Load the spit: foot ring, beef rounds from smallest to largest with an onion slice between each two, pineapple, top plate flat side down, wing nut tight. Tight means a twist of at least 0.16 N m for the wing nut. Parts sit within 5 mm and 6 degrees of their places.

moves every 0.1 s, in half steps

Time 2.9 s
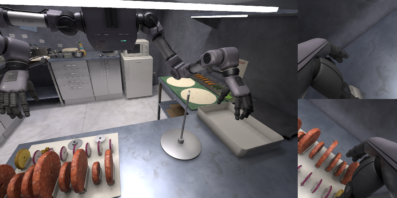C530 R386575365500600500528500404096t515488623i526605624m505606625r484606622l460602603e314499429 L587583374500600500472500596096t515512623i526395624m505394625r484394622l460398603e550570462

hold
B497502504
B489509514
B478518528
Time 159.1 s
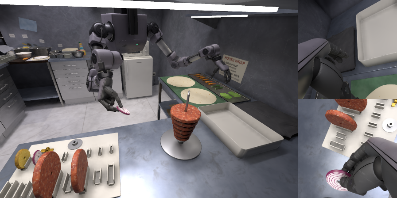C530 R473582376576558472436571472003t515538624i521556626m505556625r488543556l472540551e420590450 L633596493500600500437500578096t515512623i526395624m505394625r484394622l460398603e563584560

R603464509517484467500
R604464510518486469500
R604464510519486471500
R603466511520488473500
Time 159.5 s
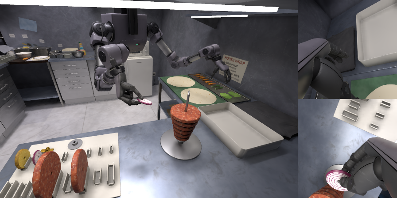C530 R495574378590542487456587476003t515538624i521556626m505556625r488543556l472540551e435586446 L633596493500600500437500578096t515512623i526395624m505394625r484394622l460398603e563584560

R604464510522488474500
R604464510522490477500
R604464510521490478500
R603466511521490478500t501513496i499491497
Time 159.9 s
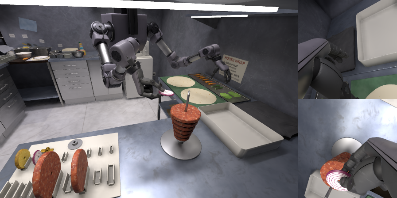C530 R517565381596527499473596488003t515538624i521556626m505556625r488543556l472540551e450579444 L633596493500600500437500578096t515512623i526395624m505394625r484394622l460398603e563584560

R602470513520492480500
R593478512517494483500
R573494512510496490500
R550506510504498495500
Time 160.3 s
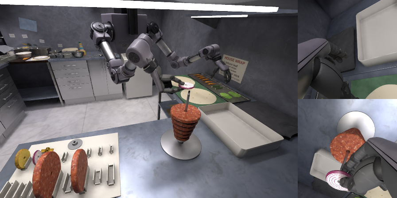C530 R537560384599515507485599499003t514537624i521555626m505556625r488543556l472540551e461571444 L633596493500600500437500578096t515512623i526395624m505394625r484394622l460398603e563584560

R524508505
hold
hold
hold
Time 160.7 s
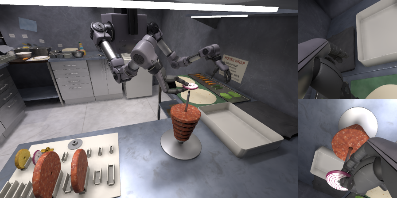C530 R540561384599514507486599499003t514537624i521555626m505556625r488543556l472540551e463571445 L632596493500600500437500578096t515512623i526395624m505394625r484394622l460398603e563584560

hold
hold
R500514500502500501500
R498528499504500501500
R498540499504498501500
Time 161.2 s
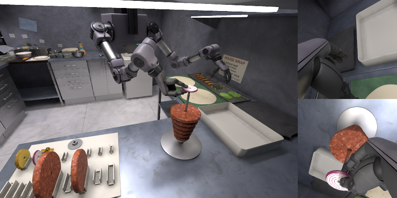C530 R540565384599515508485599501003t514537624i521555626m505556625r488543556l472540551e463572445 L633596493500600500437500578096t515512623i526395624m505394625r484394622l460398603e563584560

R500544497502496501500
R502544494500486500500
R502542491500476500500
R502538487498468503500
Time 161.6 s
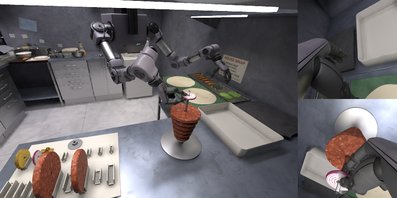C530 R540574383597515520485599499003t514537624i521555626m505556625r488543556l472540551e461572444 L632596493500600500437500578096t515512623i526395624m505394625r484394622l460398603e563584560

R502536487498466506500
R504530488495468514500
R503524492492474521500t503514495
R506520495488476526500
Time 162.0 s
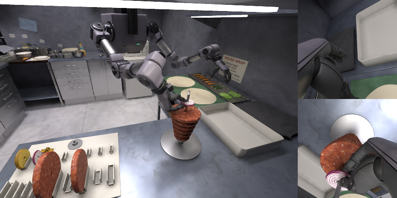C530 R541581382588526540475596491003t515537624i521555626m505556625r488543556l472540551e464561438 L633596493500600500437500578096t515512623i526395624m505394625r484394622l460398603e563584560

R506520495487480528500t502510497i499494498m500496499
R505514496489484522500t500503499i500498499m500499499
R503508500493492512500t499500500i500500499m500501500
R500504500498498506500t500499500i500501500
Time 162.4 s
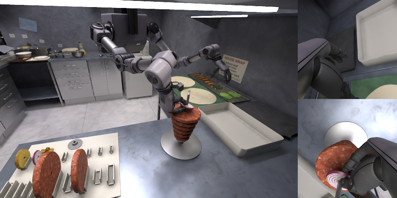C530 R541584382579540546465592482005t514536625i521556626m505557625r488543556l472540551e471550436 L633596493500600500437500578096t515512623i526395624m505394625r484394622l460398603e563584560

Rm500501500
Rt500499500i500501500m500501500
Rt500497500i500503500m500503500
Rt500495500i500504500m500504500
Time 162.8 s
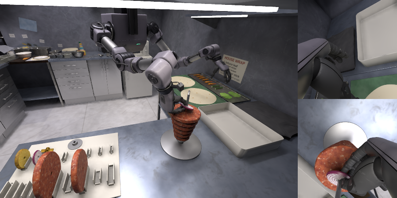C530 R541584382579540546464592482009t515535624i521558626m505559625r488543556l472540551e471550436 L632596493500600500437500578096t515512623i526395624m505394625r484394622l460398603e563584560

Rm500503500
R502500501t500495500
Rt499496500
R497500498t499496500
R489502494
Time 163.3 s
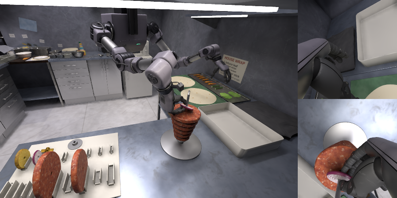C530 R541584381579540546464592482015t514531624i522561626m505561625r488543556l472540551e471550436 L633596493500600500437500578096t515512623i526395624m505394625r484394622l460398603e563584560

R478504486
R465506480t500501501i500501500m500501500r500500501l500500501
R448496469498500503500t501502501i500502500r500499505l500499504
R433482463495502506500m500503500l501498505
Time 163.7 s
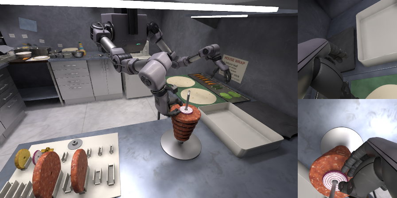C530 R533585377579541546463591482017t514530625i522562626m505562625r488542557l472540552e467551434 L633596493500600500437500578096t515512623i526395624m505394625r484394622l460398603e563584560

R421484462491504516500t501499499i500503499m500503500r500499505l501498506
R416500466487506525500t500501499i500500499m500499500r500499505
R412512468483508533500t500497500i500503500m500502501r500499505l500500503
R412514468482510534500t500498500i500501500m500501500r500499504l500500502
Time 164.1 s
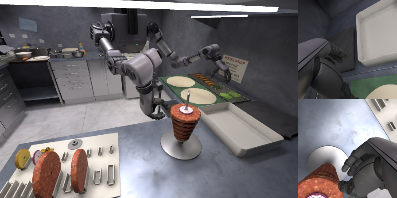C530 R516584369573557538448582476018t515530624i522564625m505563625r489541564l473538558e462554432 L632596493500600500437500578096t515512623i526395624m505394625r484394622l460398603e563584560

R410514466481510536500t500496500i500504500m500504500
R413514466481510536500t500497500
R415514467482510534500
R413516466481510536500m500501500
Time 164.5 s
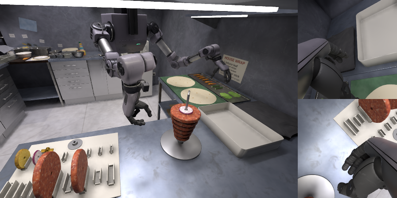C530 R497588362558578524428563471026t515526624i522567625m505567625r489540566l473538559e458558432 L633596493500600500437500578096t515512623i526395624m505394625r484394622l460398603e563584560

R413516466481510536500
R413518466481510536500
R413518466481510536500
R415518467481510536500
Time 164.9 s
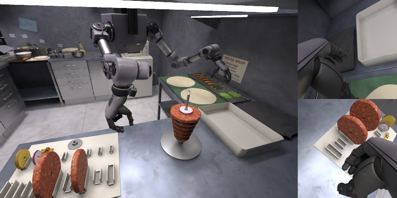C530 R477592354538592509413539470026t515526624i522568625m505568625r489540566l473538559e454561432 L633596493500600500437500578096t515512623i526395624m505394625r484394622l460398603e563584560

R415518467480510535500
R413518466480510535500
R415518467481510536500
R413518466481510536500
